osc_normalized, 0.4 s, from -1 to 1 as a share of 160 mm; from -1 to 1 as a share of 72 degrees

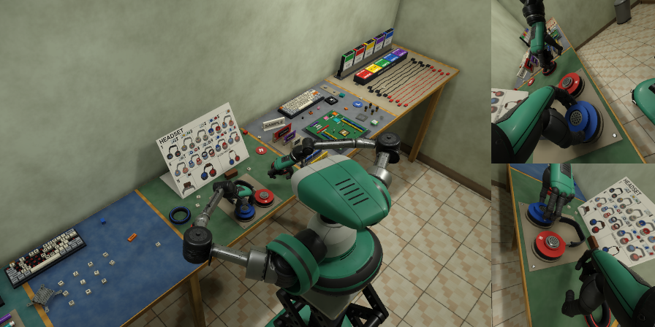R 475 -221 60, 0 0 -100, 72 70 0, 28, tips 16 17 107, 16 77 108, 7 44 74, -10 40 66, -21 39 60. L 472 10 49, -3 1 -100, -6 100 1, 51, tips 14 -13 124, 24 -79 126, 6 -78 125, -10 -43 56, -22 -42 51. Base. Camera -373 787 1426, 53 -49 -70, -68 -73 0

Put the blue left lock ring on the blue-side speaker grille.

[0.000, 0.000, 0.000, 0.000, 0.000, 0.000, 0.41, 0.000, 0.000, 0.000, 0.000, 0.000, 0.000, 0.000, 0.000, 0.000, 0.000, 0.000, 0.000, 0.000, 0.000, 0.000, 0.005, 0.004, -0.002, -0.006, -0.025, -0.655, 0.25, 0.000, 0.000, 0.000, 0.000, 0.000, 0.000, 0.000, 0.000, 0.000, 0.000, 0.000, 0.000, 0.000, 0.000, 0.000, 0.000, 0.000, 0.000]
